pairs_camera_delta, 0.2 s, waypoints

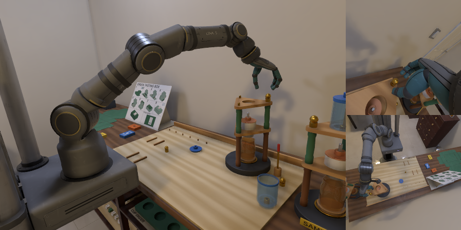R 330 -104 763, 14 86 49, 96 0 -27, 39, tips 13 13 104, 18 65 105, 2 65 105. Base. Camera 492, -8 -95 -30

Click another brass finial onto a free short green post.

position x=-56 y=-12 z=+26 rotation rx=-2.8 ry=-4.0 rz=-0.8 grip=+3 thumb thumb_x=+0 thumb_y=-2 thumb_z=+0 index index_x=+0 index_y=+2 index_z=+0 middle middle_x=+1 middle_y=+1 middle_z=+0 | base forward=+0 left=+0 turn_left=+0.0
